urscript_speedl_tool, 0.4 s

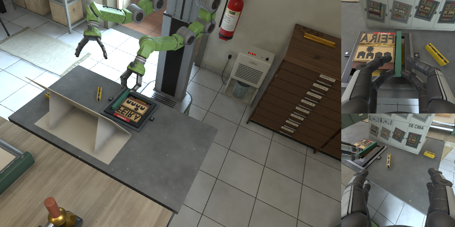R -314 870 1156, 6 60 -80, -100 0 -7, 126, tips 18 -74 147, 18 74 147, -18 76 146, -18 -76 146. L -97 935 988, -31 70 -64, -90 0 44, 28, tips 18 22 147, 18 -22 147, -18 -13 145, -18 13 144. Base. Camera 1007, 10 74 67, 99 -14 0

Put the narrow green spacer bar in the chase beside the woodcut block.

speedl(in_tool([0.000, 0.000, 0.000, 0.00, 0.00, 0.00]), a=5) # right
rq_move(0) # right
set_thumb([0.000, 0.000, 0.000]) # right
set_index([0.000, 0.000, 0.000]) # right
set_middle([0.000, 0.000, 0.000]) # right
set_ring([0.000, 0.000, 0.000]) # right
speedl(in_tool([-0.024, -0.011, 0.040, 0.00, -0.01, 0.00]), a=5) # left
rq_move(199) # left
set_thumb([0.000, 0.000, 0.000]) # left
set_index([0.000, 0.000, 0.000]) # left
set_middle([0.000, 0.000, 0.000]) # left
set_ring([0.000, 0.000, 0.000]) # left
set_base([0.000, 0.000, 0.000])
